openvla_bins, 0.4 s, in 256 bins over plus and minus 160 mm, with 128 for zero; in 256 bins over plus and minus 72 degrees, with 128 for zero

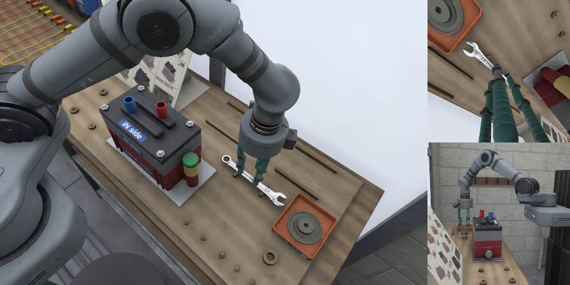R 100 77 734, -3 59 81, -67 59 -45, 42. Base. Camera 1560, 2 -59 -81

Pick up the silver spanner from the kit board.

128 132 133 127 128 127 84 128 128 128
